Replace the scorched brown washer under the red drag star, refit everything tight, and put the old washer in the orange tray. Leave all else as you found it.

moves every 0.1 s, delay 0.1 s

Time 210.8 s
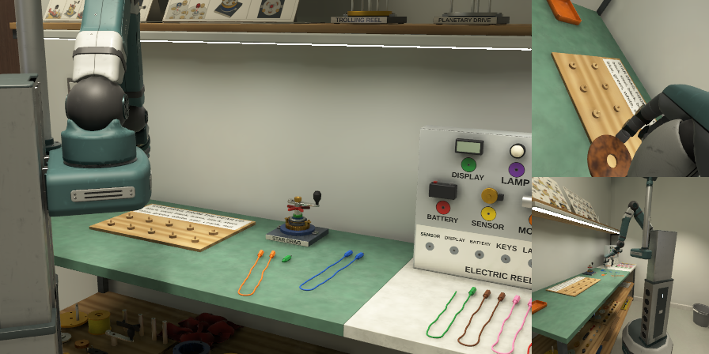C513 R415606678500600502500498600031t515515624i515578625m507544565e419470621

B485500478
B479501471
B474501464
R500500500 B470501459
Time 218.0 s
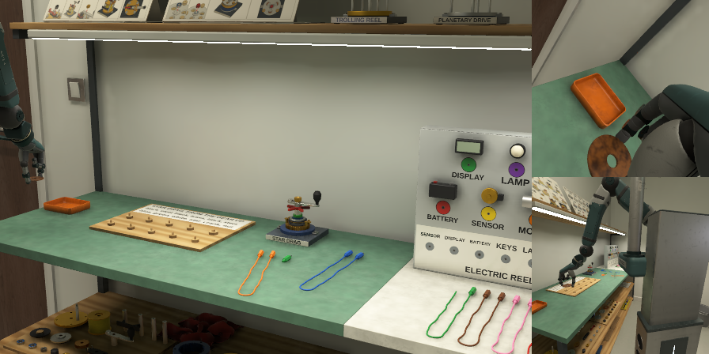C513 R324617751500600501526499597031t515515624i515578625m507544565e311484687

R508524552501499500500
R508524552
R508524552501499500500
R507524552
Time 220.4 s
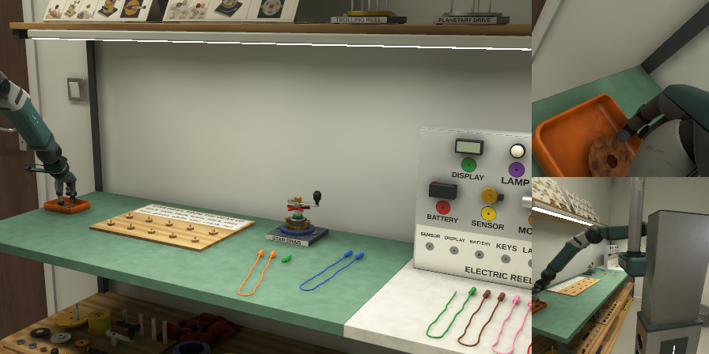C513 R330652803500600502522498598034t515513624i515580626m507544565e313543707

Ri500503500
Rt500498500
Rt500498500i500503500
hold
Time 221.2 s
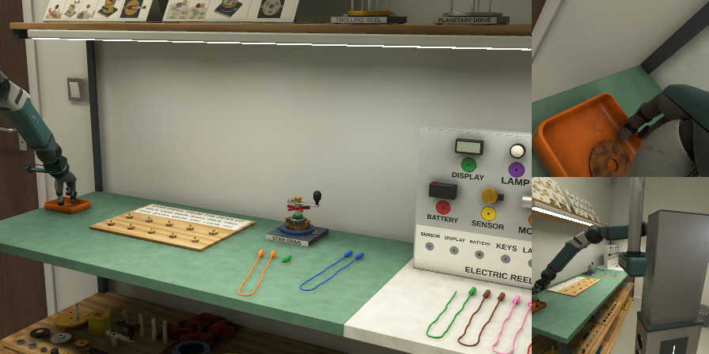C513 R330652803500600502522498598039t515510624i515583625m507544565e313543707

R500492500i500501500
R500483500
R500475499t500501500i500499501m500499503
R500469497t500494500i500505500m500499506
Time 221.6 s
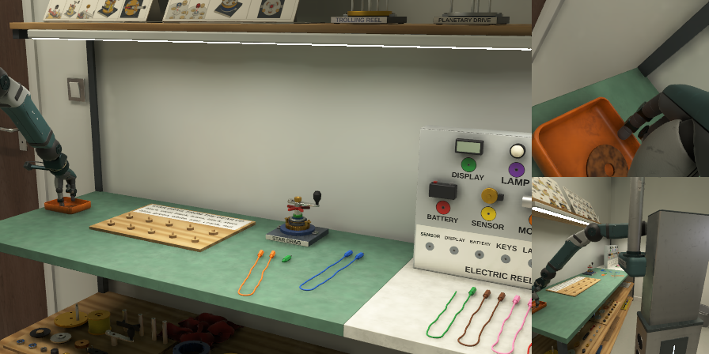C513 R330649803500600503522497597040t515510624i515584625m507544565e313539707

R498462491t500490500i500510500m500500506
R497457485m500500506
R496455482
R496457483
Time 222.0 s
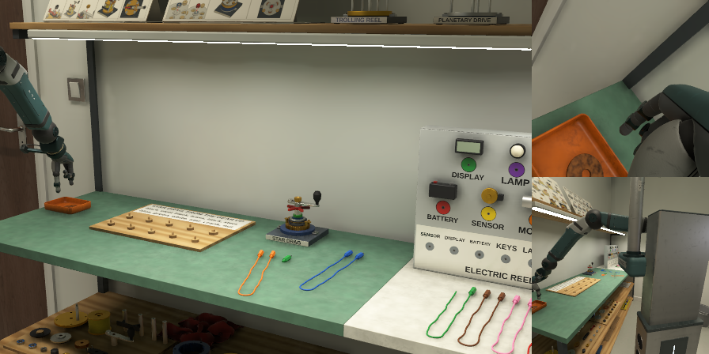C513 R329633799501600503522497597052t515502624i515593625m507544571e312521706

R497467487
R498478491
R499489495
hold
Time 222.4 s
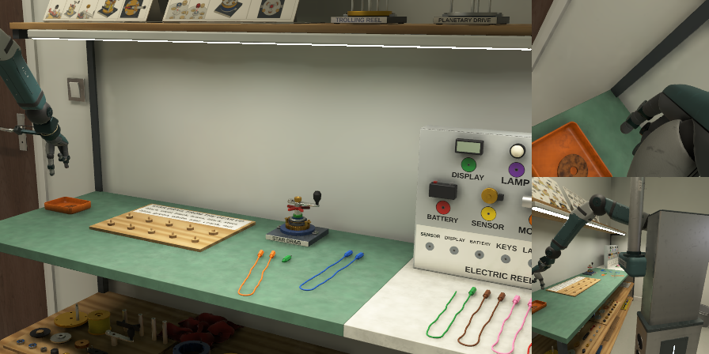C513 R328618793501600503522497597054t515500624i515594625m507543574e311505701

hold
Rm499500501
R500500500
hold
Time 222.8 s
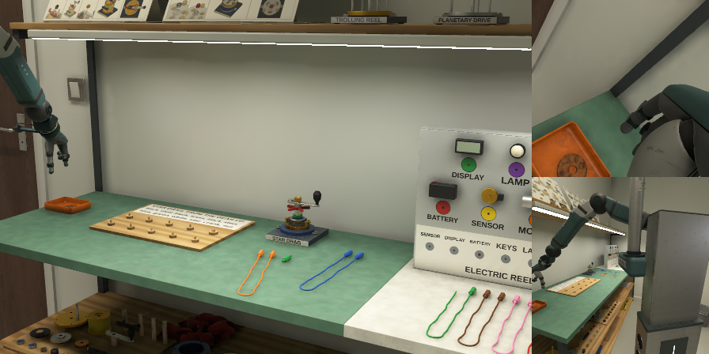C513 R328618793500600503522497597054t515500624i515594625m506543574e311505700

hold
hold
hold
hold
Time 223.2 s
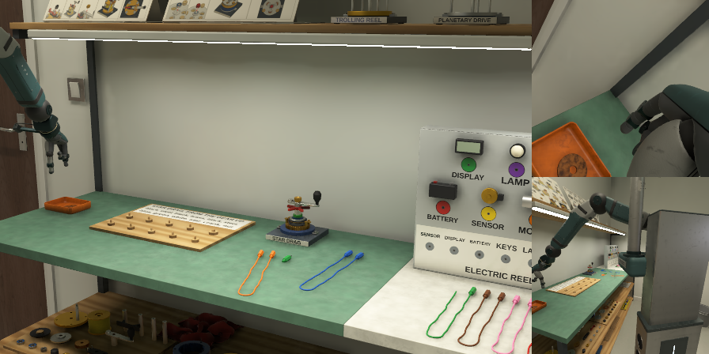C513 R328618793500600503522497597054t515500624i515594625m506543574e311505700

hold
hold
hold
hold
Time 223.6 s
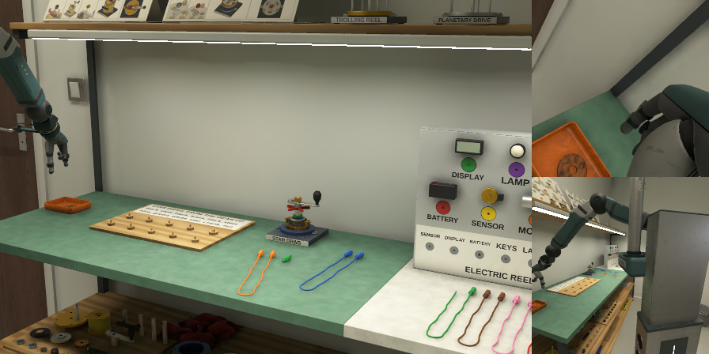C513 R328618793500600503522497597054t515500624i515594625m506543574e311505700

done
